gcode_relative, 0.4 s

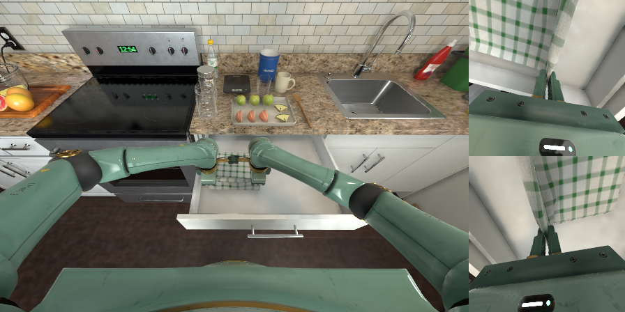R 442 -83 112, 11 -1 -99, 99 1 11, 7. L 440 90 111, 12 0 -99, -99 1 -12, 7. Base. Head 0 52. Camera 119 0 681, 62 0 -79, 0 -100 0

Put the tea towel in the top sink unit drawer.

T1 G91 G1 X-27.7 Y0.1 Z-29.1 A0.0 B6.1 C0.0 S6.0
T2 G91 G1 X-28.4 Y0.2 Z-29.0 A-0.2 B6.1 C0.0 S4.9
